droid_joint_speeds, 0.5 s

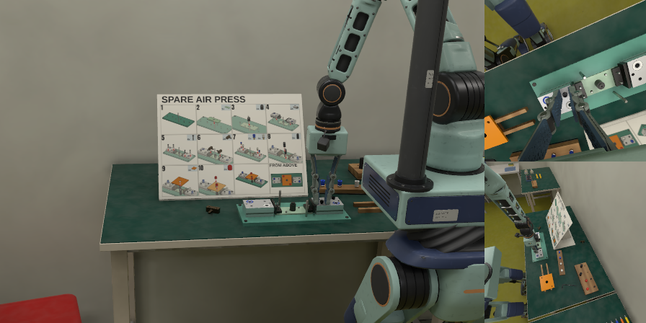R joints -15 33 23 136 -46 17 -94, 296 191 59, 1 0 -100, 12 99 0, 16. Torso joints 357. Base. Camera -1107 630 649, 93 -15 -33, -15 -99 3

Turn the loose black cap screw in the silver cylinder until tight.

[0.31, 0.11, 0.34, 0.00, -0.43, 0.16, -1.32, 0.99, 0.002, 0.000, 0.000, 0.000]
